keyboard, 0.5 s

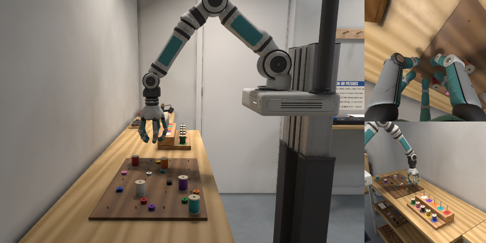R -129 293 1195, 1 100 1, -32 1 -95, 46, tips 0 -31 146, 29 -9 147, 18 25 146, -18 25 147, -29 -10 147. Base. Camera 396, 0 18 98, 100 -1 0

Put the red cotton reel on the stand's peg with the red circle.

> a55 f18 s83
